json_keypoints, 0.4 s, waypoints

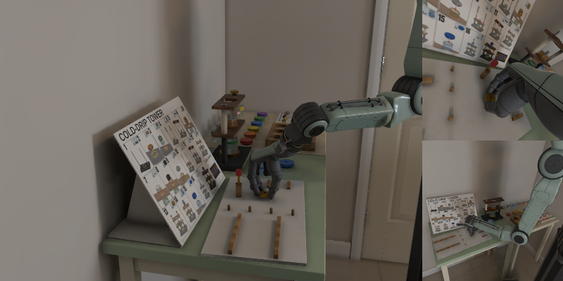R 532 -98 29, 0 0 -100, 35 -94 1, 22, tips 20 35 149, 31 76 150, 8 75 150, -13 48 74. Base. Camera 1053 879 529, -33 -89 -30, -94 35 -1
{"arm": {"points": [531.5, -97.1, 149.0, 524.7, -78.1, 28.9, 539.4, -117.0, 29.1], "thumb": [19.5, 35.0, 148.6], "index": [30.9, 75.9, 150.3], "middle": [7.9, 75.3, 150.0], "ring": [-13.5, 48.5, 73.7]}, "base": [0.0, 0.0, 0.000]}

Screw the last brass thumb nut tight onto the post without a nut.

{"arm": {"points": [531.7, -98.3, 167.0, 527.1, -86.4, 46.9, 537.4, -111.0, 47.0], "thumb": [20.2, 44.2, 146.5], "index": [30.2, 71.0, 148.9], "middle": [7.9, 72.9, 148.8], "ring": [-13.5, 49.9, 69.3]}, "base": [-0.1, 0.0, 0.000]}
